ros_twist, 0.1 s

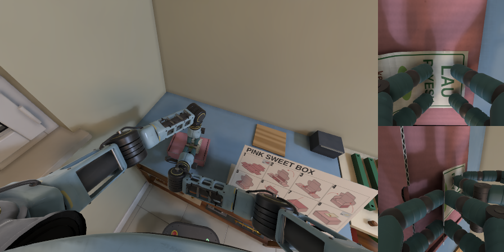R 472 55 93, 82 -12 -56, 55 -8 83, 0, tips 19 -3 130, 19 9 130, -19 9 130, -19 -3 130. L 549 45 87, 3 -1 -100, 99 -15 3, 18, tips 19 17 131, 19 -16 131, -19 -17 131, -19 17 131. Base. Head 9 52. Camera 129 12 745, 61 9 -79, 15 -99 0

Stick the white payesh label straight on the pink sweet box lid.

right_twist: {linear: {x: 0.000, y: 0.000, z: 0.000}, angular: {x: 0.00, y: 0.00, z: 0.00}}
right_gripper: {position: 0.000}
right_thumb: {thumb_x: 0.000, thumb_y: 0.000, thumb_z: 0.000}
right_index: {index_x: 0.000, index_y: 0.000, index_z: 0.000}
right_middle: {middle_x: 0.000, middle_y: 0.000, middle_z: 0.000}
right_ring: {ring_x: 0.000, ring_y: 0.000, ring_z: 0.000}
left_twist: {linear: {x: -0.004, y: 0.001, z: -0.001}, angular: {x: 0.00, y: 0.00, z: 0.00}}
left_gripper: {position: 0.018}
left_thumb: {thumb_x: 0.000, thumb_y: 0.000, thumb_z: 0.000}
left_index: {index_x: 0.000, index_y: 0.000, index_z: 0.000}
left_middle: {middle_x: 0.000, middle_y: 0.000, middle_z: 0.000}
left_ring: {ring_x: 0.000, ring_y: 0.000, ring_z: 0.000}
cmd_vel: {linear: {x: 0.000, y: 0.000}, angular: {z: 0.00}}
head: {pan: 0.00, tilt: 0.00}
